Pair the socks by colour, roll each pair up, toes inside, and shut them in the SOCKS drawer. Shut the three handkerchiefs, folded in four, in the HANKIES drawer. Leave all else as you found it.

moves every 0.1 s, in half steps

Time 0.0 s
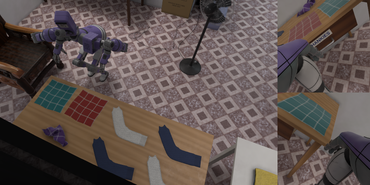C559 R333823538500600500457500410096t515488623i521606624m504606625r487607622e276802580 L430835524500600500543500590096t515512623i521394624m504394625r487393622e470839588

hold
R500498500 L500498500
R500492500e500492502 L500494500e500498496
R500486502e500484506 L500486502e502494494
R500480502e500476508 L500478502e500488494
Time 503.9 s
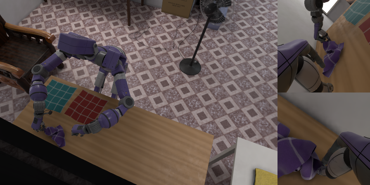C559 R327840373500600500457500410000t515538625i517553626m506544574r490540566e319787469 L401818357469593482593525475025t515481624i515425626m507457574r490460566e486798407

Rt501508497i501494498
Rt502519492i503482493m500500497r500500498
Rt503528487i505472487r500500497
Rt504531485i506470485m500500497r500500497
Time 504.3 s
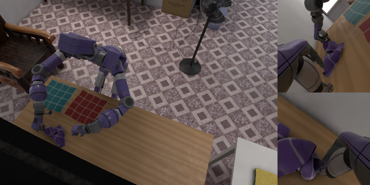C559 R327840373500600500457500410000t515539625i517551626m506544572r490540564e319787469 L401818357469593482593525475025t515481624i515425626m507457574r490460566e486798407

Rm500500497r500500497
Rm500500497r500500497
Rm500500497r500500497
Rm500500497r500500497
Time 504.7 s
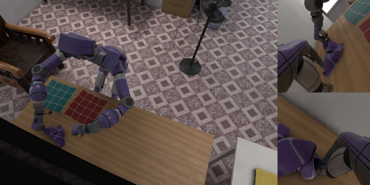C559 R327840373500600500457500410000t514539625i517551625m506544568r490540560e319787469 L401818357469593482593525475025t515481624i515425626m507457574r490460566e486798407

R500498500m500500497r500501497
R502490499m500500497
R506480499498498501500m500500497r500501498
R511468499495496503500r500501498
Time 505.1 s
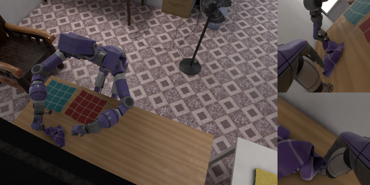C559 R328838373500600499458499409000t514539625i517551625m507544565r490541557e319786469 L401819357469593482593525475025t515481624i515425626m507457574r490460566e486798407

R515456499493496504500m500501498
R518450500495498503500t505531486r500501499e493474504
R521446501495496503500t506532486i506472485
R521444501493496504500
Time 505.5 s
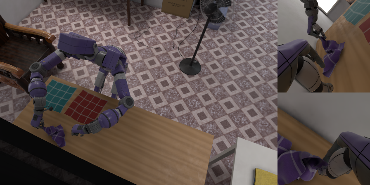C559 R332826373497600494461493408000t511540625i517550625m506545563r490543556e317781470 L401818357469593481593526475025t515481624i515425626m507457574r490460566e486798408

R521450501493496504500t507531486
R524446504488494503500
R526444507483494506500
R527446509480494505500
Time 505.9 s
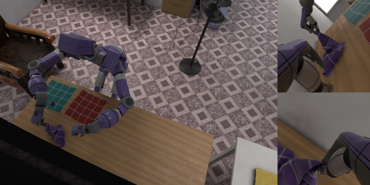C559 R336815373494599484465483408000t509542624i517548625m506545563r490543556e315778472 L401819357469593482593526475025t515481624i515425626m507457574r490460566e486798407

R529448508482494504500e487482515
R529450510483492506500t509529487
R533448513481492507500
R531450514482494504500
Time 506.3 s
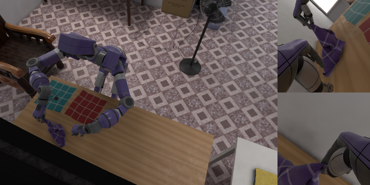C559 R343803375491595470471469410000t508544623i517547624m506545563r490543556e313775475 L401819357469593482593526475025t515481624i515425626m507457574r490460566e486798407

R531450514482494504500i505474485
R531452514483494506500t512527488
R531452514483494506500t512522491i504483490
R529450513480494505500e496486506
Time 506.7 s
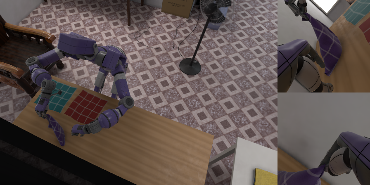C559 R350792378488589457477455414000t506551621i519538621m506546562r490543556e312774476 L401818357469593482593526475025t515481624i515425626m507457574r490460566e486798407

R529448513480492505500e496482506
R527450514482492504500i504483489
R527448514481492503500
R526448512479492503500
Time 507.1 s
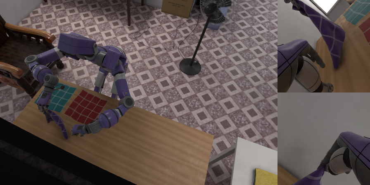C559 R356780380489582443483442420000t505551621i519537620m506546563r490543556e311771478 L401819357469593482593525475025t515481624i515425626m507457574r490460566e486798408

R523448511479492503500
R524448513479490503500
R524448513481490503500i503486491e496490506
R524448513481492503500e499488503
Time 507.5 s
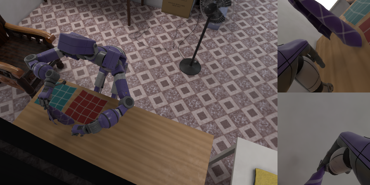C559 R361768383491572431490430429000t505551621i519537620m506546563r490543556e310770479 L401819357469593482593525475025t515481624i515425626m507457574r490460566e486798408

R523450511479492503500e497494504
R520454510481492503500e497496504
R516458510483492502500i503486491e501494502
R513466509487494500500
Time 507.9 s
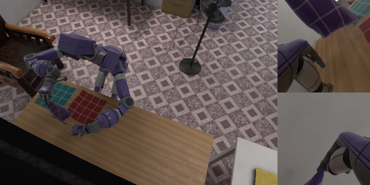C559 R366757385494561421496421439000t505551621i519537620m506546563r490543556e310768480 L401818357469593482593525475025t515481624i515425626m507457574r490460566e486798407

R510476506491496500500
hold
R503496501
hold
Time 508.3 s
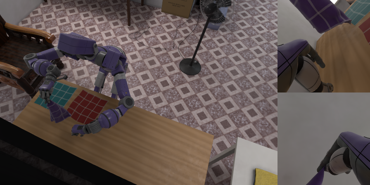C559 R367754385495558418497418442000t505551621i519537620m506546563r490543556e310768480 L401818357469593482593525475025t515481624i515425626m507457574r490460566e486798407

R500500500
hold
hold
hold
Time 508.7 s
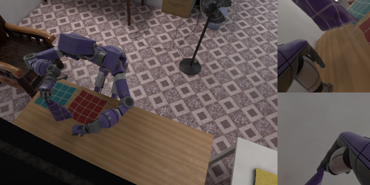C559 R367754385495558418497418442000t505551621i519537620m506546563r490543556e310768480 L401818357470593482593525475025t515481624i515425626m507457574r490460566e486798407

hold
hold
hold
hold
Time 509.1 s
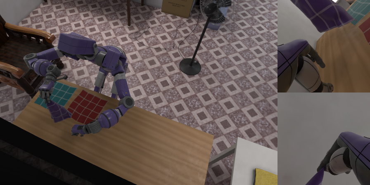C559 R367754385495558419497418442000t505551621i519537620m506546563r490543556e310768480 L401818357470593482593525475025t515481624i515425626m507457574r490460566e486798407

hold
hold
hold
hold
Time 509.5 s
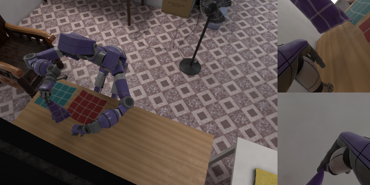C559 R367754385495558419497418442000t505551621i519537620m506546563r490543556e310768480 L401818357469593482593525475025t515481624i515425626m507457574r490460566e486798407

hold
hold
hold
hold
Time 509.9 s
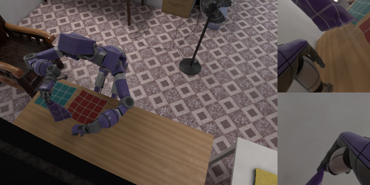C559 R367754385495558419497418442000t505551621i519536620m506546563r490543556e310768480 L401818357469593482593525475025t515481624i515425626m507457574r490460566e486798407

hold
hold
hold
hold
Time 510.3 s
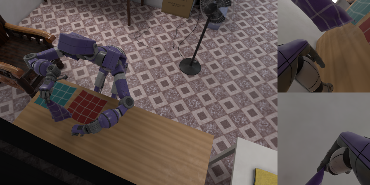C559 R367754385495558419497418442000t505551621i519536620m506546563r490543556e310768480 L401818357469593482593525475025t515481624i515425626m507457574r490460566e486798407

hold
hold
hold
hold
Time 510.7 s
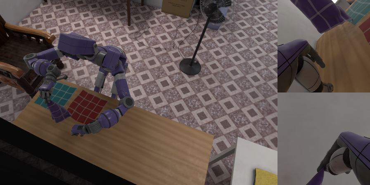C559 R367754385495558419497418442000t505551621i519536620m506546563r490543556e310768480 L401818357469593482593525475025t515481624i515425626m507457574r490460566e486798407

hold
hold
hold
hold
